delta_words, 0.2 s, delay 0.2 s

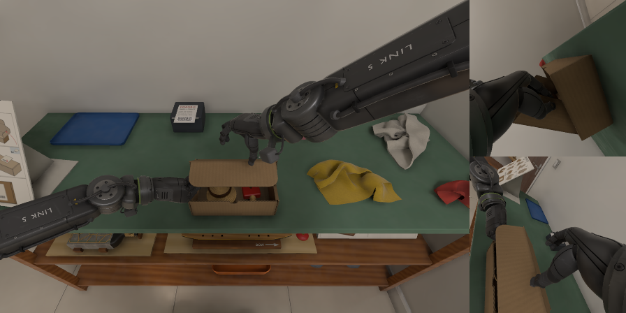R 7 332 343, -16 98 14, -73 -21 65, 68, tips 13 -1 105, 20 79 105, 5 79 106, -8 34 55, -18 33 50. L -105 451 347, 45 35 82, -88 -1 48, 0, tips 13 -32 103, 17 -43 104, 3 -41 105, -11 -40 101, -23 -41 92. Base. Head 0 46. Camera 547, 0 72 70, 100 0 0

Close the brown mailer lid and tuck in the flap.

R left 1 down 8 near 1 cw 1 open 1t500500500i500500500m500500500l499500500 L right 1 down 2 tipnear 1t507474487i499520488m500503499r501501499l501504498 B500500500
